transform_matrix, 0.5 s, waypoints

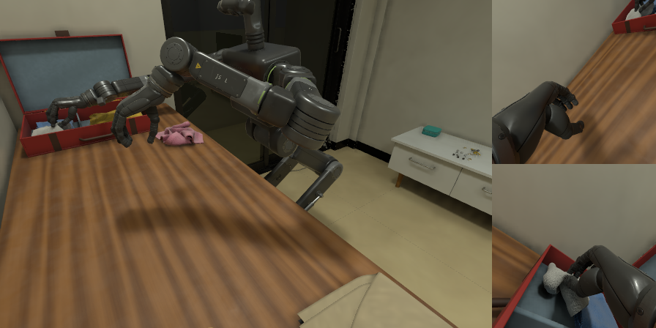R 746 -361 78, 60 0 -80, 80 0 60, 6, tips 16 35 124, 22 56 126, 4 56 126, -12 48 121, -28 49 109. L 549 214 194, 9 -3 -100, -93 35 -10, 34, tips 15 -22 124, 21 -71 126, 4 -71 125, -13 -72 122, -28 -74 109. Base. Camera 650 858 471, -46 -73 -51, -84 54 0
right matrix: 0.005 0.802 0.598 0.746 1.000 -0.004 -0.003 -0.361 0.000 0.598 -0.802 0.078; gripper: 0.006; thumb: 0.016 0.035 0.124; index: 0.022 0.056 0.126; middle: 0.004 0.056 0.126; ring: -0.012 0.048 0.121; little: -0.028 0.049 0.109
left matrix: -0.348 -0.933 0.094 0.549 -0.937 0.347 -0.032 0.214 -0.003 -0.099 -0.995 0.194; gripper: 0.034; thumb: 0.015 -0.022 0.124; index: 0.021 -0.071 0.126; middle: 0.004 -0.071 0.125; ring: -0.013 -0.072 0.122; little: -0.028 -0.074 0.109
base: 0.000 0.000 0.000

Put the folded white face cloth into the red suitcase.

right matrix: 0.004 0.876 0.482 0.726 1.000 -0.002 -0.004 -0.361 -0.003 0.482 -0.876 0.059; gripper: 0.000; thumb: 0.017 0.053 0.118; index: 0.020 0.044 0.122; middle: 0.004 0.049 0.123; ring: -0.012 0.047 0.121; little: -0.027 0.050 0.109
left matrix: -0.348 -0.933 0.094 0.549 -0.937 0.347 -0.031 0.213 -0.003 -0.099 -0.995 0.194; index: 0.021 -0.072 0.126; middle: 0.004 -0.071 0.126; ring: -0.012 -0.071 0.122; little: -0.027 -0.074 0.109
